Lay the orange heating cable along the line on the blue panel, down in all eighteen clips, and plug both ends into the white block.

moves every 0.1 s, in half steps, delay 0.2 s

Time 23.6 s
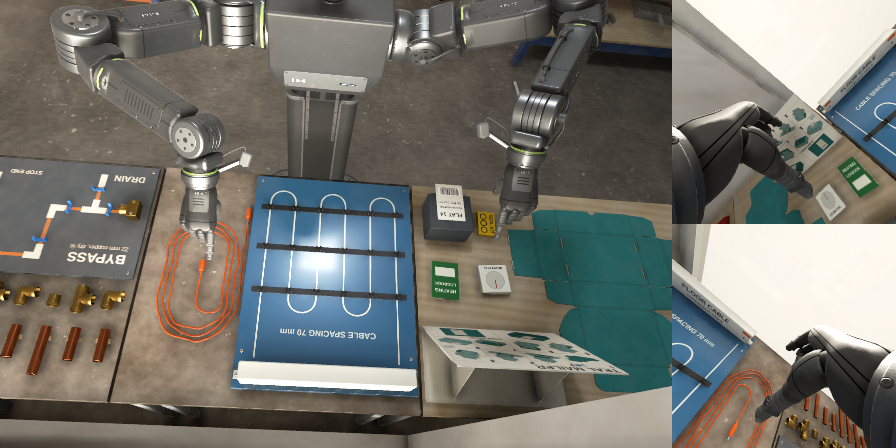C563 R456702345500600500497500400060t513489603i513588604m505537563r492534555l482532550e397654416 L595683352509600500514498599060t513511603i513412604m505463563r492466556l482468550e629637442

L575586532499568490500
L541598519495578491500e528604512
L506600503489586491500e521610489
L476596489483588492500e512600472
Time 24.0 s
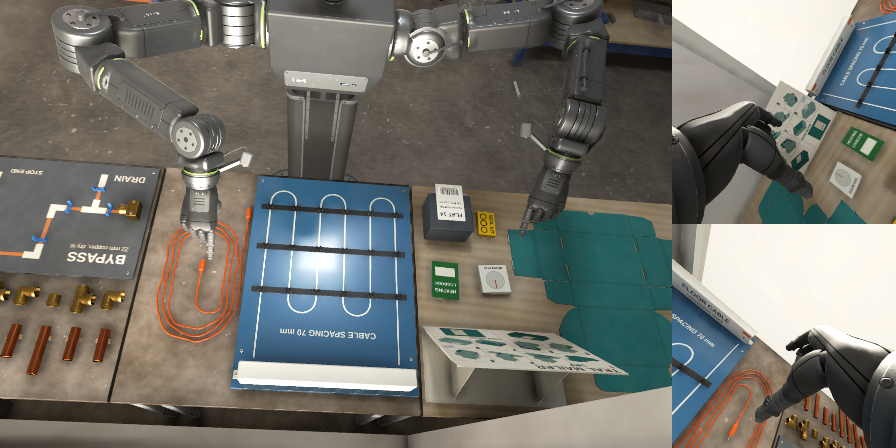C563 R457702345500600500497500400060t513489603i513588604m505537563r492534555l482532550e397654416 L614694358515599498544495590060t513511603i513412604m505463563r492466556l482468550e636653452

L450586476479590493500
L434572471475586491500e497582450
L427556469473578492500e493566444
L432540471473568494500e491542449
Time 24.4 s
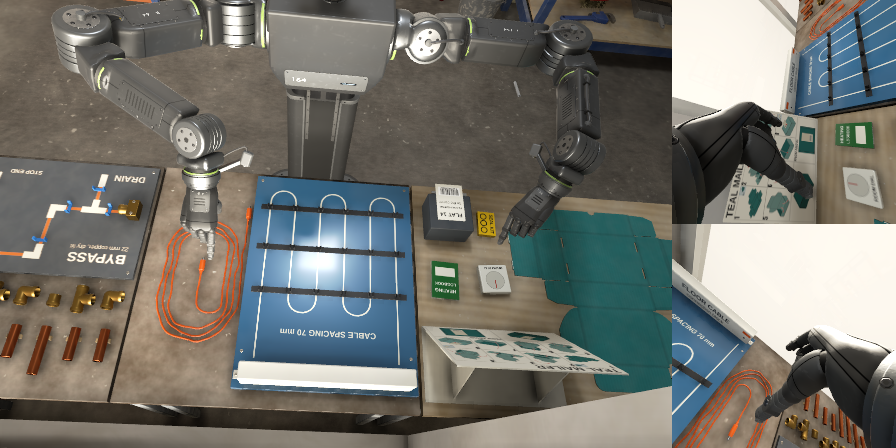C563 R457702345500600500497500400060t513489603i513588604m505537563r492534555l482532550e398654416 L613712356514597481583499556060t513511603i513412604m505463563r492466556l482468550e639670449

L440526476477554495500e490528457
L455514484483540496500
L473508492490522497500
L488502498496510499500
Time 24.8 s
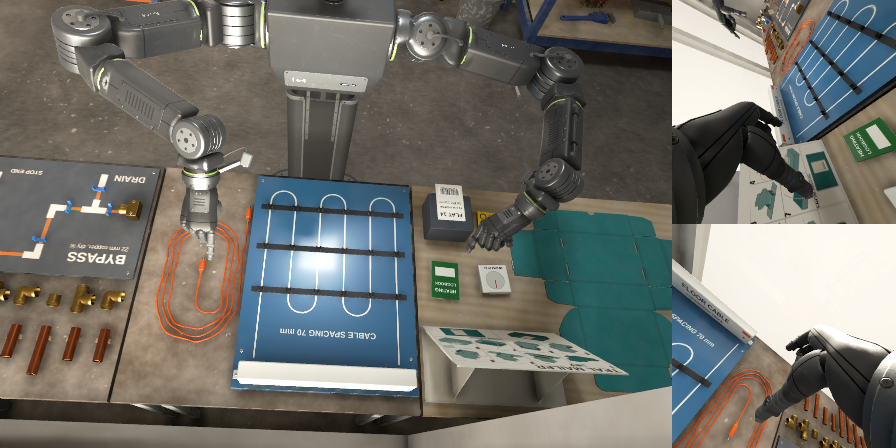C563 R457702344500600500497500400060t513489603i513588604m505537563r492534555l482532550e397654416 L601720350505592462599501516060t513511603i513412604m505463563r492466556l482468550e638679440

hold
hold
hold
hold
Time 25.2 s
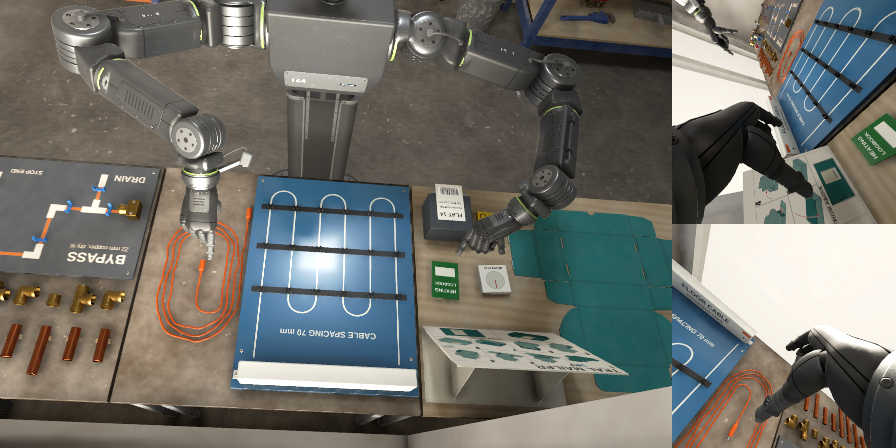C563 R457702345500600500497500400060t513489603i513588604m505537563r492534555l482532550e397654416 L598721349502591458600500506060t513511603i513412604m505463563r492466556l482468550e637681438

hold
L499498504
hold
hold
L499498504
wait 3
R501500504502500498500
R505504509505502493500
R516512516510504483500
